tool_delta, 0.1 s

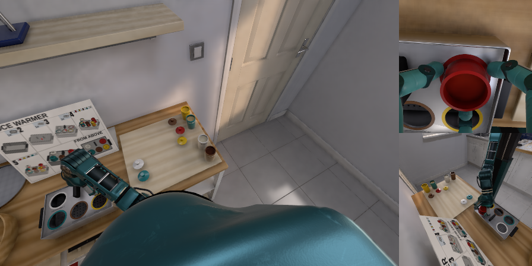R -464 670 199, -1 100 0, 100 1 -1, 60, tips 0 -39 153, 33 19 152, -33 19 152. Base. Camera 1606, 0 82 58, 100 0 0

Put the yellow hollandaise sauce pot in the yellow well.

R500500498500500500501t500499500i501501500m500501500 B500500500
